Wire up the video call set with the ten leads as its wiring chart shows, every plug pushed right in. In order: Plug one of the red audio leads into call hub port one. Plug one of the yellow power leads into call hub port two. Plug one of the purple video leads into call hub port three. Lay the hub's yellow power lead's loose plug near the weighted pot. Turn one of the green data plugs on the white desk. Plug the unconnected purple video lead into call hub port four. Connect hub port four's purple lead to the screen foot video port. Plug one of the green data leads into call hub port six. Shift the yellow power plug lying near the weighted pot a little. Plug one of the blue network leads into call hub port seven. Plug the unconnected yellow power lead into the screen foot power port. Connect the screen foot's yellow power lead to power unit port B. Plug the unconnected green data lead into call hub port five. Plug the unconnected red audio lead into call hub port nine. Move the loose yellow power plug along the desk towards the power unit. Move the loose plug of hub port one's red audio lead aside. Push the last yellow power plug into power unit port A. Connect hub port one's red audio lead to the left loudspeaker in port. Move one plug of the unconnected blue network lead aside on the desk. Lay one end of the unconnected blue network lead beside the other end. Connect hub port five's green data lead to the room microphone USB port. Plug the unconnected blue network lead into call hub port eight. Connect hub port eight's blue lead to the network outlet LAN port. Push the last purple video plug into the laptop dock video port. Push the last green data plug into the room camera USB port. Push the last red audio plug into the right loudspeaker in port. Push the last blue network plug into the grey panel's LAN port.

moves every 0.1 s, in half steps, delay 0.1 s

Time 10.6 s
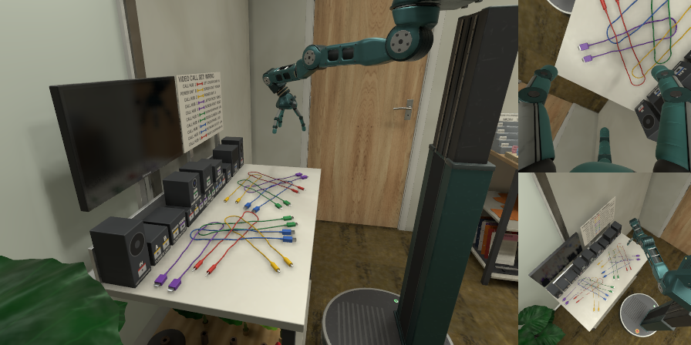C521 R532573594500600500403500523148t500416653i573542653m427542653e557496551

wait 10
R499500497t500506500i495497500m505497500
R497500496t500512500i490494500m510494500
R497500496t500511500i490494500m510494500
Rt500509500i491495500m509495500
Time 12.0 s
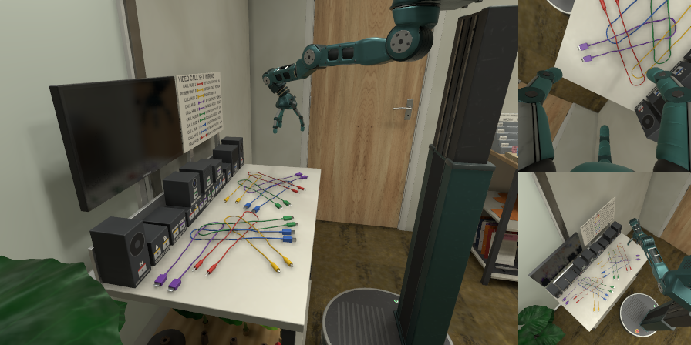C521 R532573593500600500403500523133t500425653i565537653m435537653e556496551

Rt500506500i491495500m509495500
Rt500505500i491495500m509495500
Rt500505500i491495500m509495500
Rt500507500i491495500m509495500
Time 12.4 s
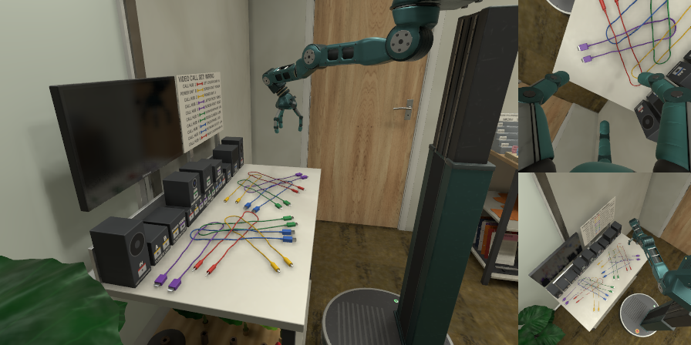C521 R532574593500600500403500523111t500434653i554531653m446531653e556496551

Rt500508500i490494500m510494500
R496500498t500508500i490494500m510494500
R482502491501500503500t500508500i490494498m510494498
R455506479504500506500t500508499i490494492m510494492
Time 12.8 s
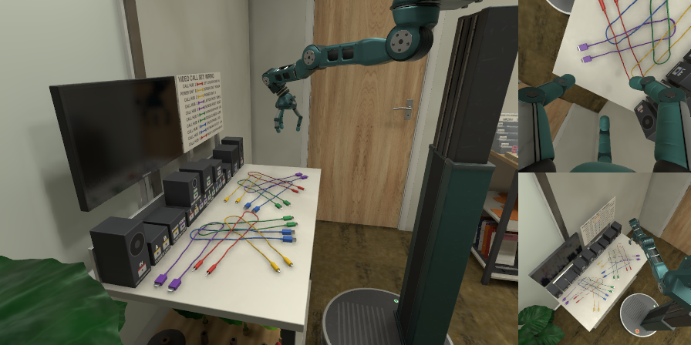C521 R531574593500600500403500523087t500443653i542524653m458524653e556496550

R422510463507500513500t500508500i490494488m510494488
R393516441507502517500t500510499i489494487m511494487
R369514418507502522500t500512493i490494491m510494491
R354516390507502526500t500512488i491495495m509495495
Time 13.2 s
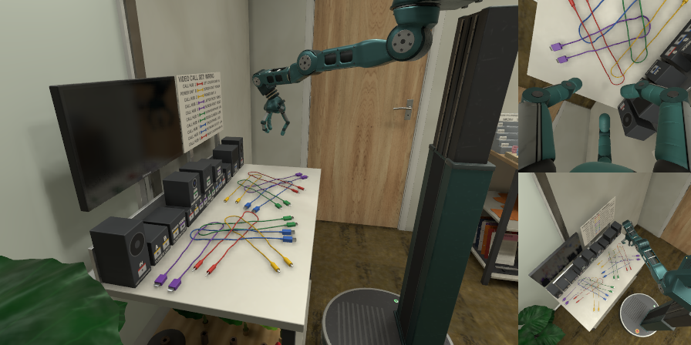C521 R512576583490599504403489523057t500455652i528516639m472516639e550501544

R344514362502502530500t500512486i492496498m508495498
R342512330497504532500t500511491m505497500
R352508301493504532500t500508496i496498500m504498500
R369502274486504531500t500506499i496498500m504498500
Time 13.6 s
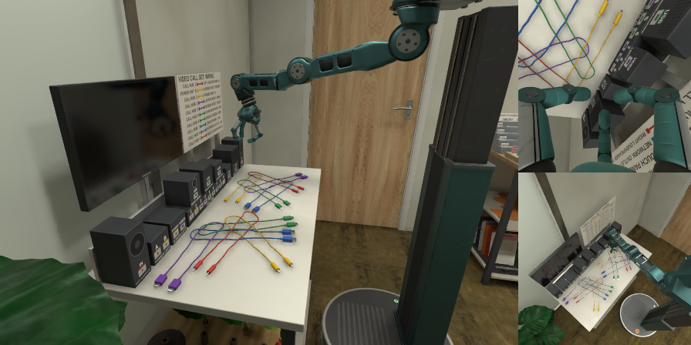C521 R477579550469595506409468526033t500471637i520511636m480511637e539507526

R393500252479504528500t500505500
R423494241475502523500t500505500
R455492237473500518500t500502500
R487490244469500511500t500505497i494497496m506497496
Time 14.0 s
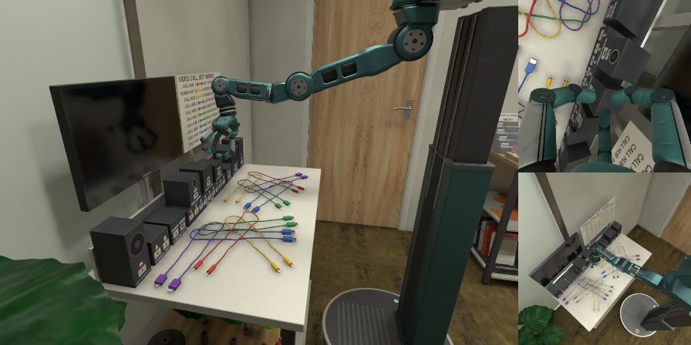C521 R456578495452588494416457534024t500477637i516510636m484509636e534519500

R514488260468498506500t500502499i500500501m500500501
R537486283470496501500t500503499i497498499m503498499
R549486312474496498500t500506497i493496495m507496495
R552488345478494495500t500501501i502501501m498501501
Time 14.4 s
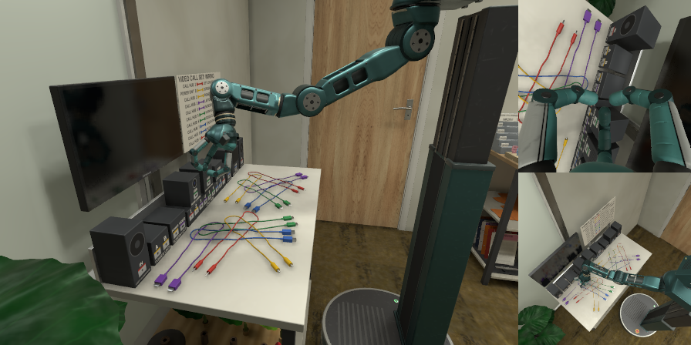C521 R460575444450583476417462541017t500481635i514508635m487508635e538528478

R549490381482494495500
R539492419487496495500
R524496454491498495500
R509498482
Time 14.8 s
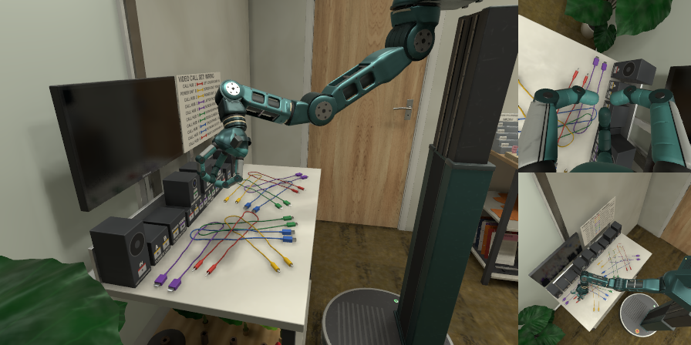C521 R470573420454582465415470543020t500481636i516509636m485509636e543533467

hold
hold
R501502503
R502506501
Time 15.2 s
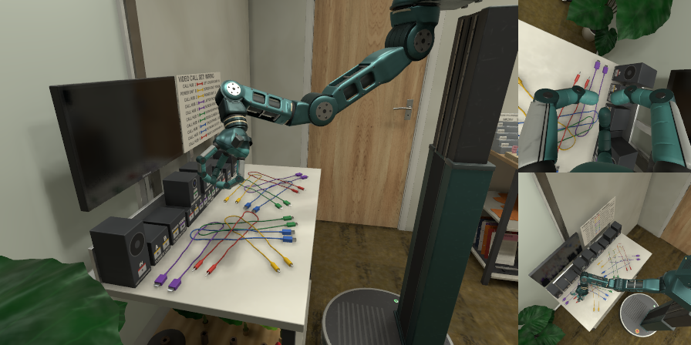C521 R470573419455582464414471543020t500481636i516509636m484509637e543533466

R500514500e500514500
R500524500e500526500
R499534502e500536500
R497542501e500540500
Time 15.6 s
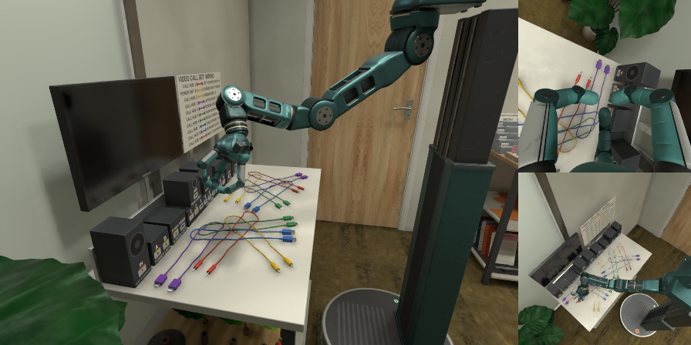C521 R470578420455582464414471543020t500481636i516509636m484509637e544536466

R500550500e500544500
R500548500e502544501
R500546500e502542501
R500542500e500542500
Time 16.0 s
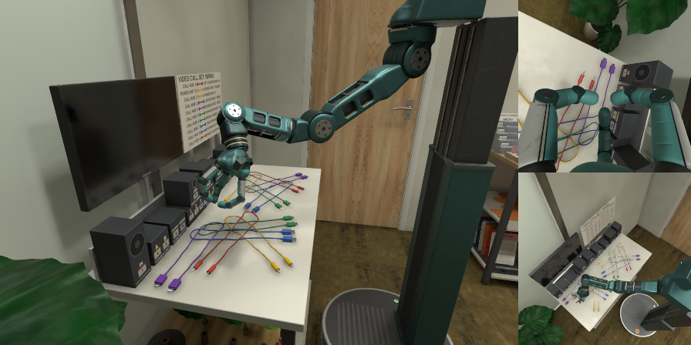C521 R470588420455582464414471543020t500481636i516509636m484509637e544546466

R500542500e500542500
R500542500e500542500
R500542500e500542500
R500538500e500542500
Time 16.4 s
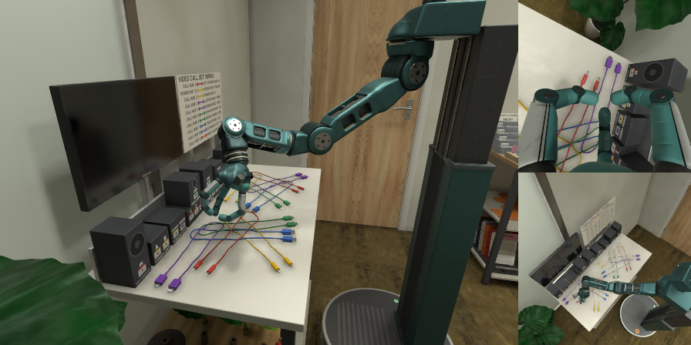C521 R470598420455582464414471543020t500481636i516509636m484509637e544555466

R500542500e500544500
R500544500e500544500
R502542501e500544500
R500540500e500542500
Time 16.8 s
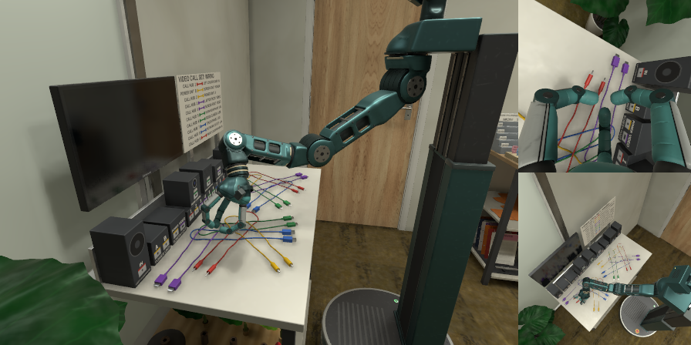C521 R470607420455582464414471543020t500481636i516509636m484509637e544564466

R500542500e500542500
R500542500e500542500
R500542500e500542500
R500542500e500542500
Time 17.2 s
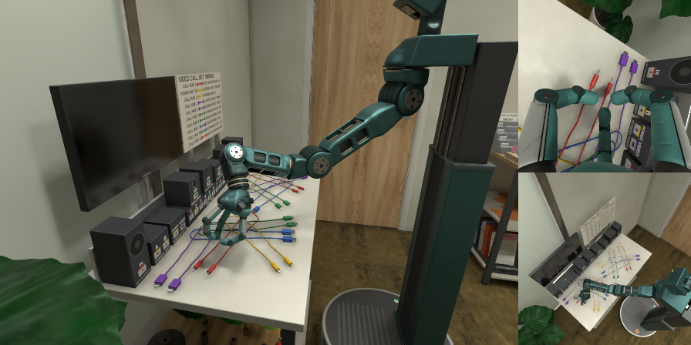C521 R470616419455582464414471543020t500481636i516509636m484509637e544574466

R500538500e500542500
R500532500e500542500
R500524500e500534500
R500514500e500518500
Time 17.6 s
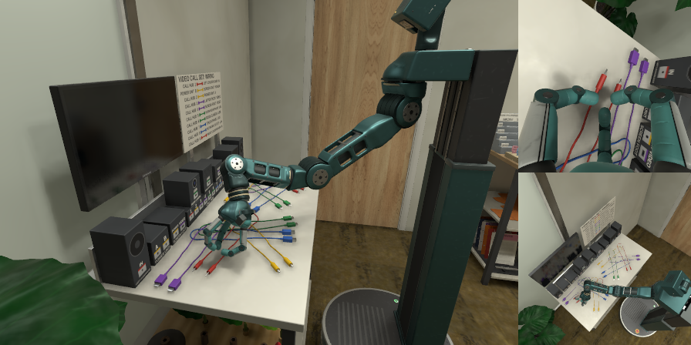C521 R470625419455582464414471543020t500481636i516509636m484509637e543583466

hold
hold
R494510495500498500500
R488520489
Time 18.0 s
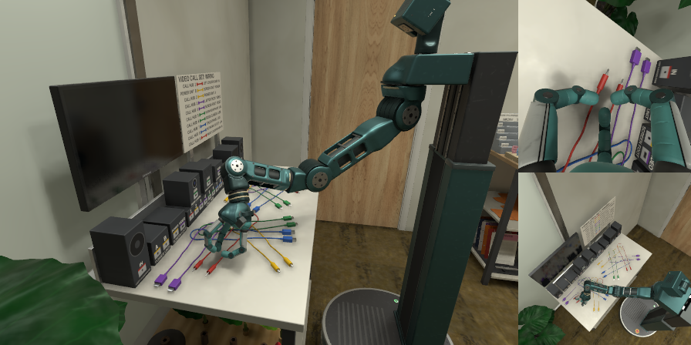C521 R470626419455581464414471543020t500481636i516509636m484509637e543585466

R485528486
R485532486499498502500
R491526491
R497516496t500503500i498499500m503499500
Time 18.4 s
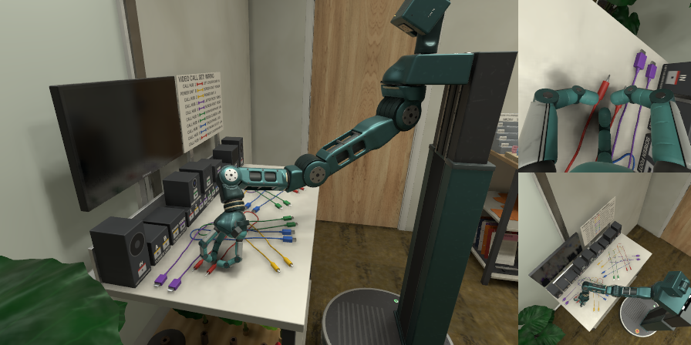C521 R467632416455581463414471541020t500481636i516509636m484509637e541581465

R500510500t500505500i496498500m504497500
Rt500505500i496498500m505497500
Rt500504500i496497500m505497500
R500502500t500504500i496497500m505497500
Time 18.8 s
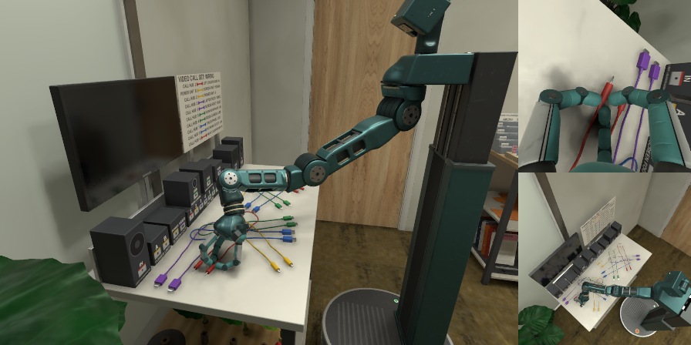C521 R467633416455581463414471541012t500486636i513507637m488507637e541580465

Rt500499500i496497500m505497500
Ri496497500m500500499
Rt500501499i499500499m502499498
Rt500505498i496498497m506497496
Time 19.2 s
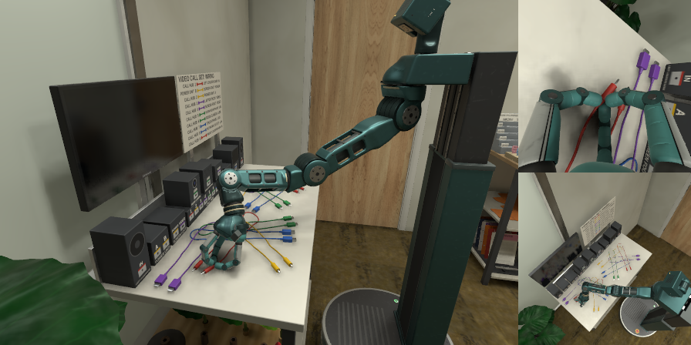C521 R467633416454581463414471541007t500486636i509505637m490506637e541580465

Rm506497496
Rt500505497m506496495
Rm507496495
Rt500505497i497498498m507496495
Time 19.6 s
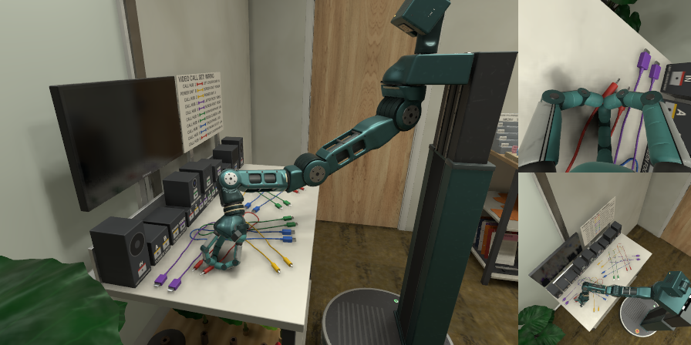C521 R467634416455581463414471541003t500488636i506504634m492505637e541580465

Ri496498497m508495494
R500492500t500506496i495497497
R500482500t500507496i495497496m509495493
R499468502500502500500t500507495i494497495m510494492
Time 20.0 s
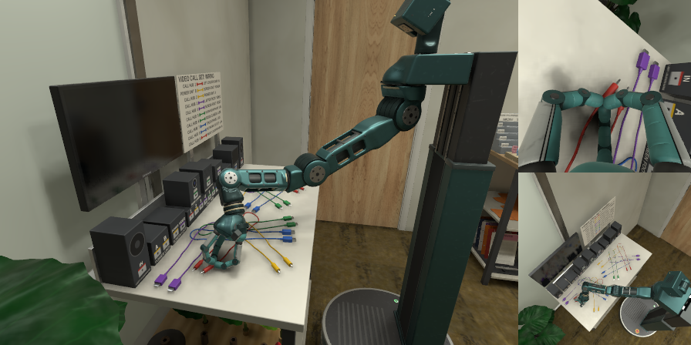C521 R467632416455581463414471541002t500489636i506503634m492505637e541580465

R500456509500504500500
R500456527500514500500t500508495i493496495m512493491
R500462549499524502500
R499472573499536502500t500509494i492495494m513492490
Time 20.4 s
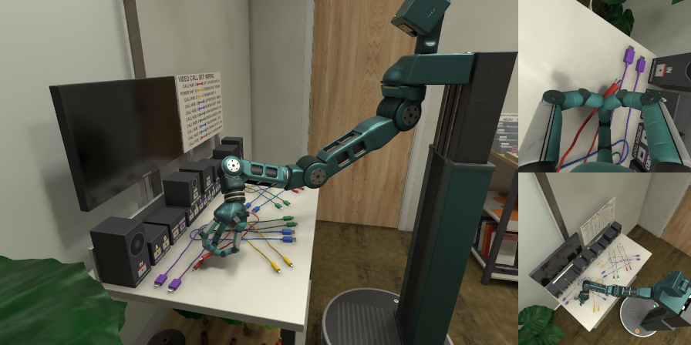C521 R466624420452581467417470548001t500489637i506503634m492505637e542582466

R497480590499546502500t500510493i491495493m514492489
R496488597498550504500i490494492m515491488
R496496597500550504500t500511492i489494491m516491487
R496504597501550503500t500512491m516491486
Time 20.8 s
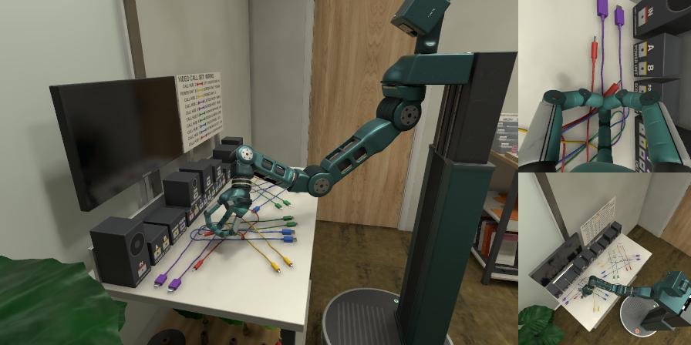C521 R466620441441580484439470573001t500489637i505503634m492505637e547593473

R496510597499550502500i489493490m517490486
R494516596498550504500t500510493i491495493m514492489
R492522590500548504500
R482524574501538503500
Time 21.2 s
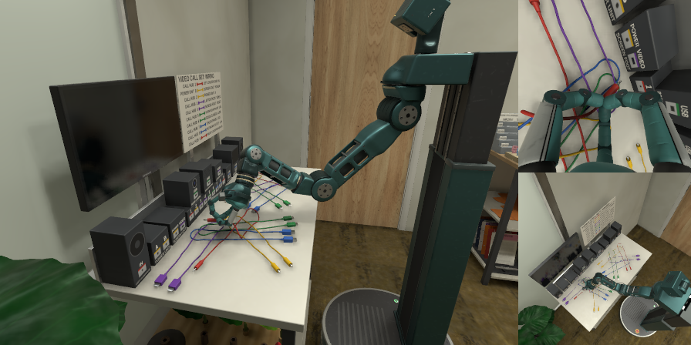C521 R464622463438578507471469591001t500490637i505503635m492505638e553600480

R471522553501524503500t500511492i490494492m515491488
R461518532501512503500t500510492
R457514518500504500500t500511491i489494490m516491486
R466508510t500513490i487493489m518490484
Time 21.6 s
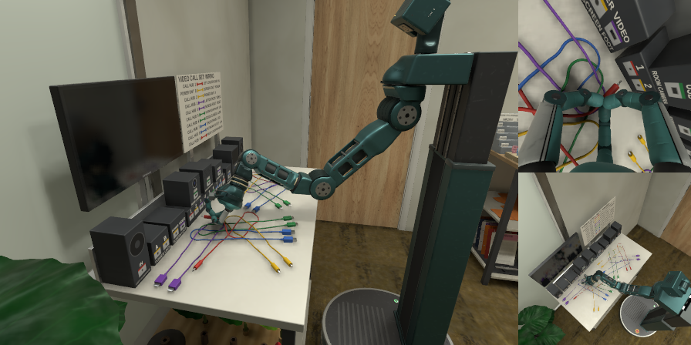C521 R458627473439578517487469594001t500490637i505503635m492505638e553601483

R480506503t500514489i486492488m519489483
R491502500t500513490i488493489m517490485
Rt500510492i490494492m515491488
hold
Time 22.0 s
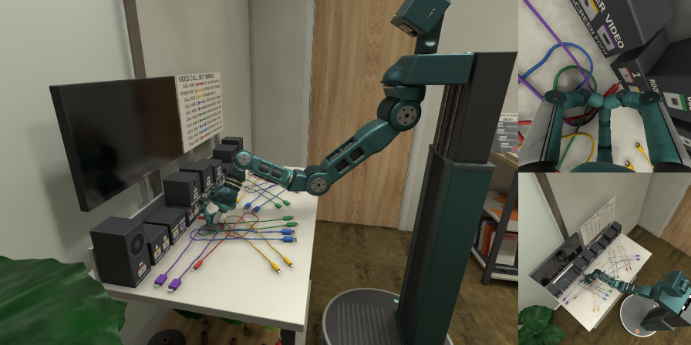C521 R453628474440578517486469594001t500490637i505503635m492505638e549597484

R500500500
hold
R493498501499502497500
R484494501500502496500
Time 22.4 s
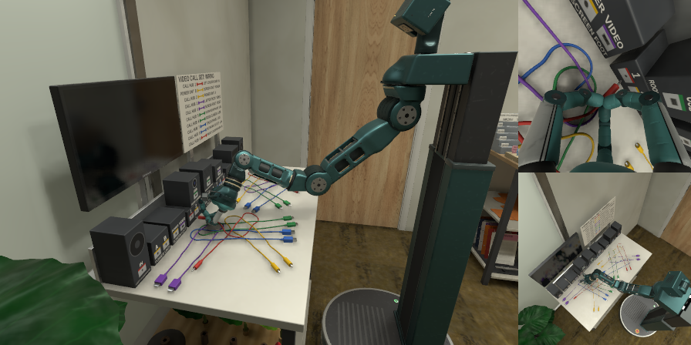C521 R453628474440578517486469594001t500490637i505503635m492505638e549597484

R486496502500500496500
R492500503
R496502503
R496502503
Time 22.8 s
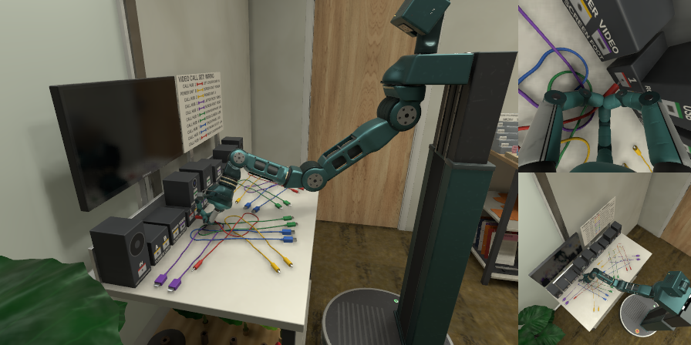C521 R451627475442579517486470594001t500490637i505503635m492505638e546593484

R495504504
R495504504
R495500502
R493498501
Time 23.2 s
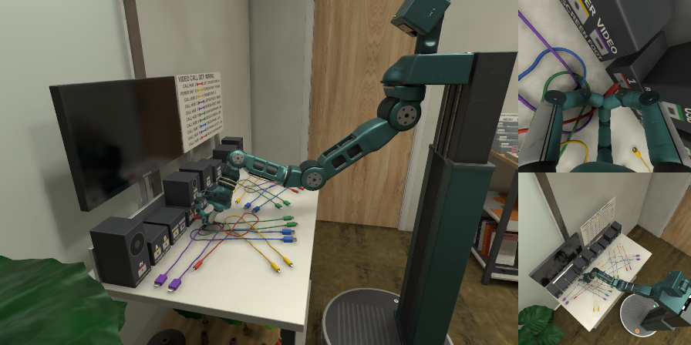C521 R450628475442579517486470594001t500490637i505503635m492505638e545592484

hold
Rt500511491i489494491m516491487
Rt500512490i488493489m517490485
Rt500514489i486492488m519489483
Rt500515488i484491486m521488481
R497498501t500516486i483490484m522487479
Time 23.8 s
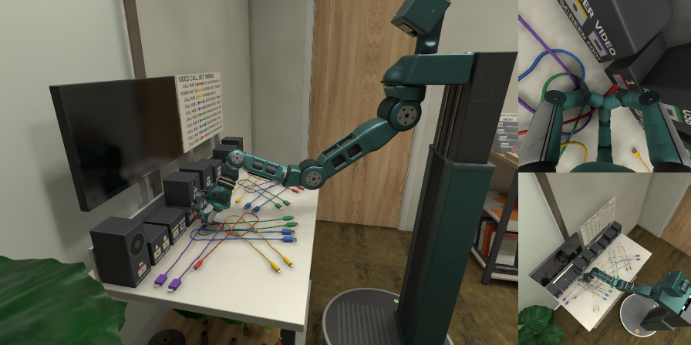C521 R449628475442579517486470594001t500490637i505503635m492505638e545591484

hold
R495498502
R492498503
R487498504
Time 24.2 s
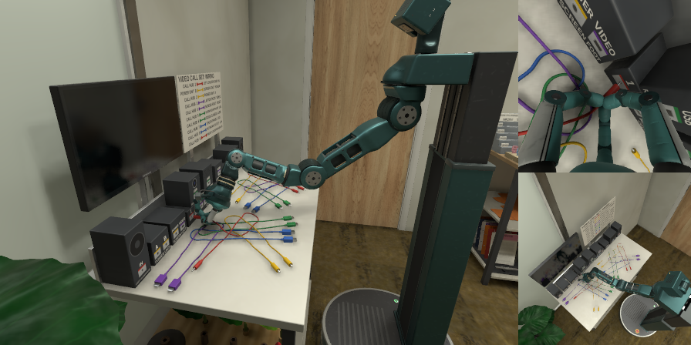C521 R449628475442580517486470594000t500490637i505503635m491505638e544591484

R484498505
R487500504
R484498505
R481498506
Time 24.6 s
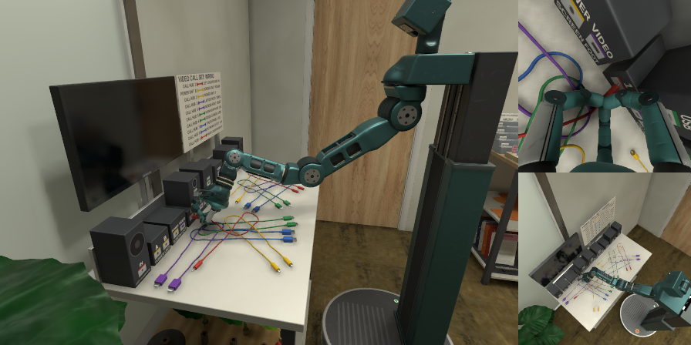C521 R448628475442580517486470594000t500490637i505503635m491505638e543589485

R478498507
hold
hold
hold
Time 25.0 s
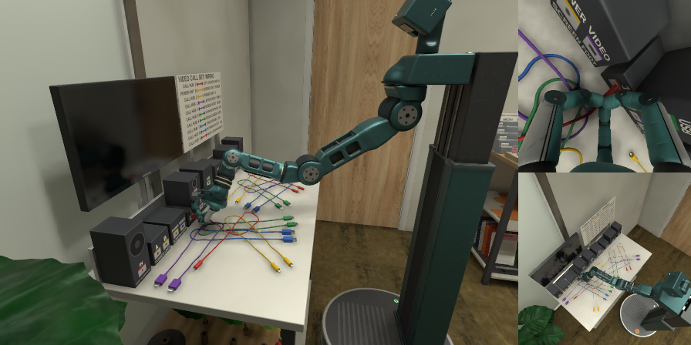C521 R446628476442580517486470594000t500490637i505503634m491505638e542587485

hold
R494498504t500516487
R496498503t500511490i490494490m516491485
Rt500500496i502501498m503498494
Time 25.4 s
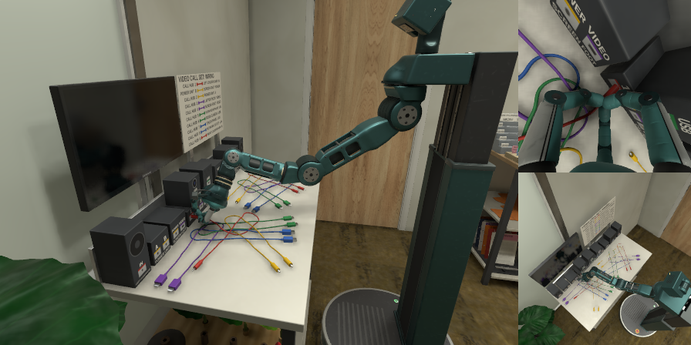C521 R447628476442580517486470594000t500490637i505503635m491505638e542588485

R496498503t500492499i510506502m494504498
R499498502t500491500i511506502m492505499
Rt500492501i509505503m491505501
R500500500t500497501i506504502m496502501
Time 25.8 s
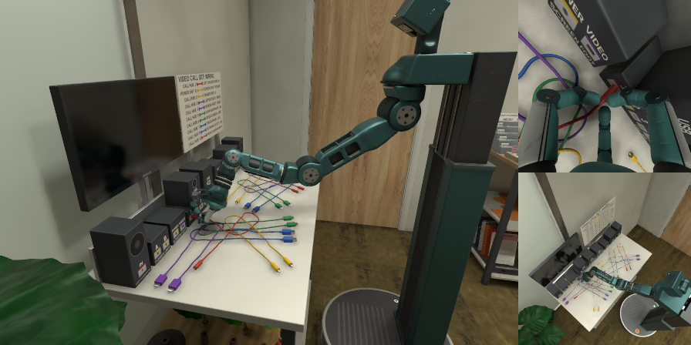C521 R446628476442579517486470594016t500482636i513507635m486508636e542588485

Ri505503501
R503494499t500501500
R508486497i504503502
R522476496
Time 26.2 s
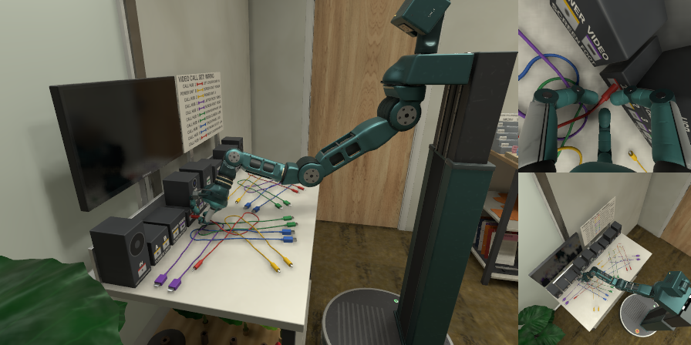C521 R447627476441579517486470594022t500481637i517510636m483510636e543589485

R540466491i500500501
R559456485498502499500i499499500
R574450477497502496500i498499499
R580454467489502490500
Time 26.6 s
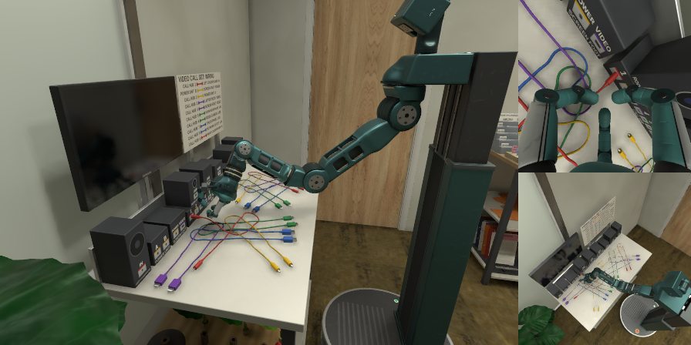C521 R457618473442579517487471595022t500481637i518510637m483510636e547594484

R581462456480502483500
R581470447471502478500
R584478442464502473500
R586486436462504469500
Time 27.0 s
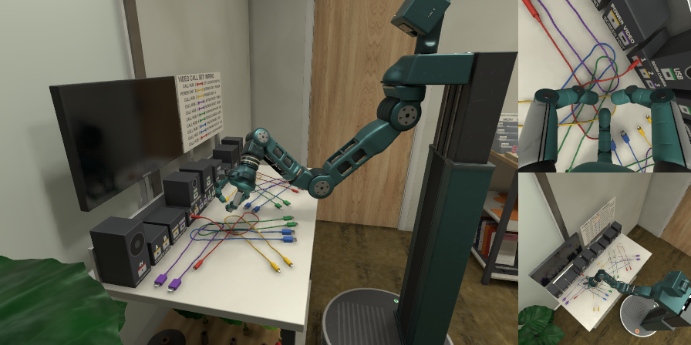C521 R475610463452588503486489598022t500481637i517510636m483510636e551599482

R586490434462504469500
R586496432460502468500
R588500433459502470500
R588506433459504470500
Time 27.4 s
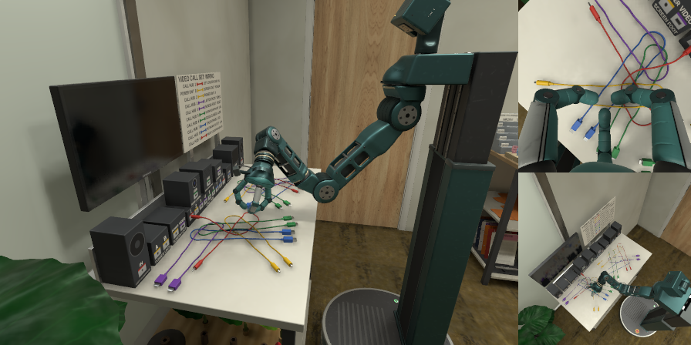C521 R494609448472593477489520597021t500481637i517510636m483510636e555603482

R588512433460504468500
R584516437461502471500
R576518444464502475500
R558516458474502480500
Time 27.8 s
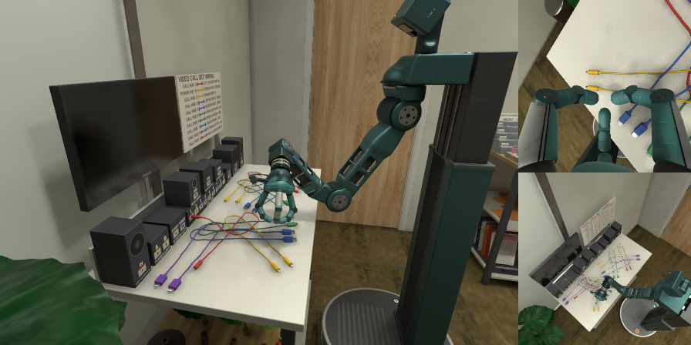C521 R514611433490587451499549587021t500481637i517510636m483510636e567612482

R536510473484502487500
R515506488492500494500
hold
R500500500498500499500
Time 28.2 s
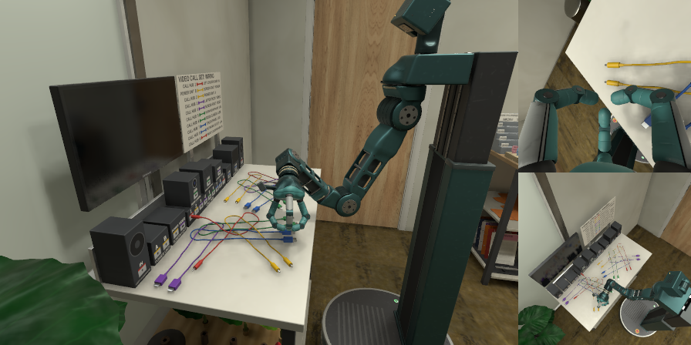C521 R520613427496582443504557582021t500481637i517510636m483510636e575616482

hold
hold
hold
B500500497
B500500491
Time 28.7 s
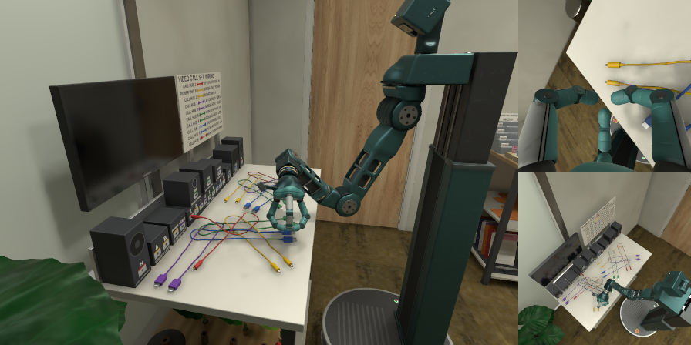C521 R521613427497581442505558581021t500481637i517510636m483510636e575617482

B500500483
B501500476
R499500502 B501500469
B501500463
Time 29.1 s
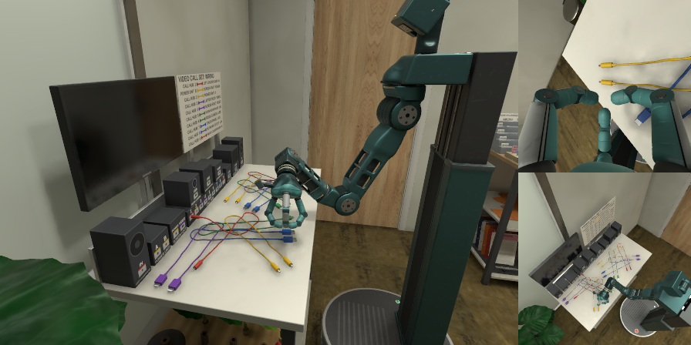C521 R518613433494581442508558581021t500481637i517510636m483510636e575617485

R499500502 B501500458
B501500452
B501500447
B501500441
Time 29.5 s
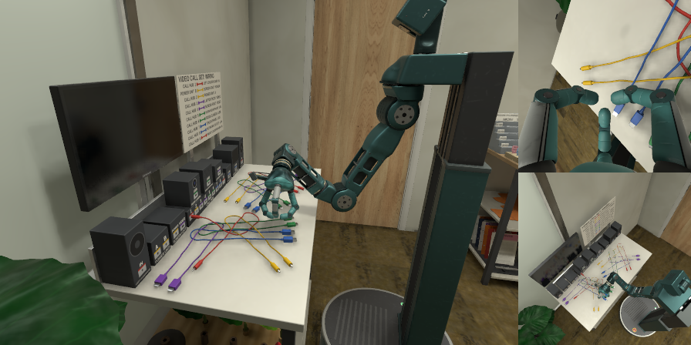C521 R512613448487581444518558579021t500481637i517510636m483510636e575617492

B501500437
B502500433
B502500429
R499500502 B502500425
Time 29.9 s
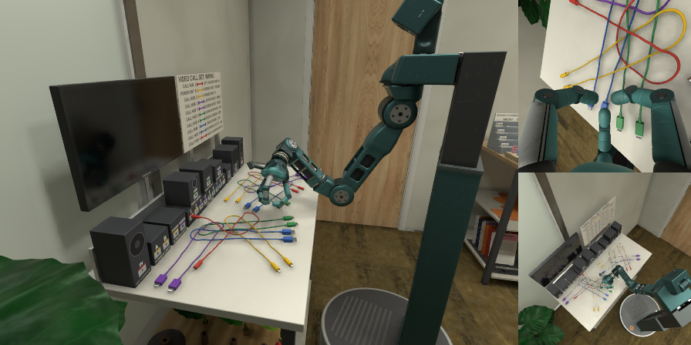C521 R507613472476581447533558574021t500481637i517510636m483510636e577617503

B501500422
B501500420
B502500419
B502500417
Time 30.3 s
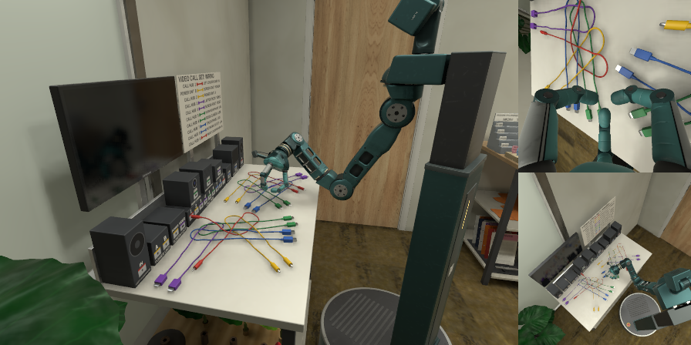C521 R507613502465581454550558564021t500481637i517510636m483510636e583616516

B502500416
B502500416
B502500417
B502500418
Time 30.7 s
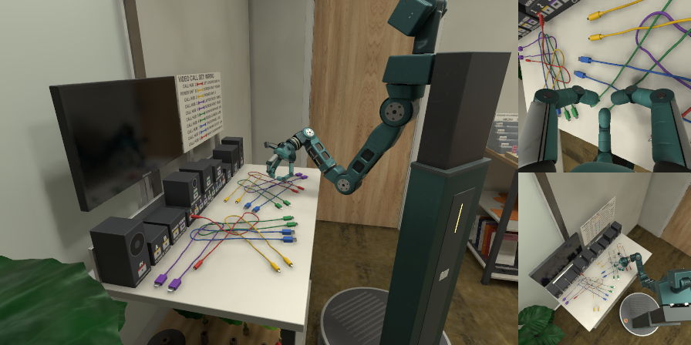C521 R516613533454581465564558550021t500481637i517510636m483510636e592616528

B502500419
B502500421
B502500424
B501500427
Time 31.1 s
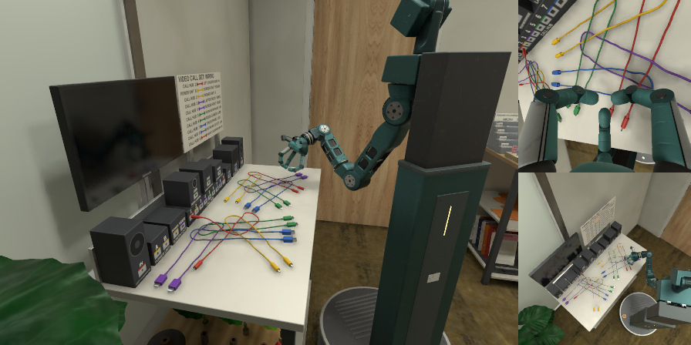C521 R531613561447581477575558532021t500481637i517510636m483510636e604616536

B501500431
B502500436
B502500440
B501500445
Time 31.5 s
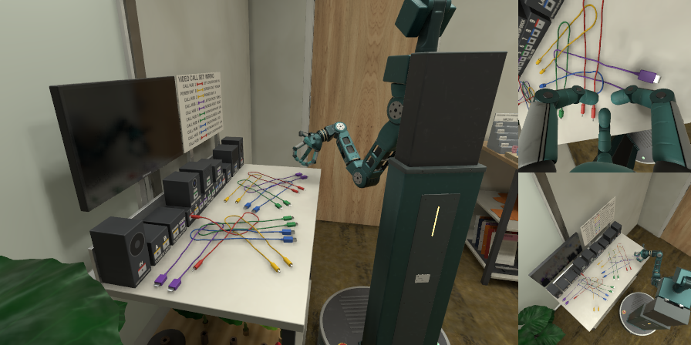C521 R549613581443581489580558516021t500481637i517510636m483510636e616616541

B501500450
B501500456
B501500462
R498500499 B501500468
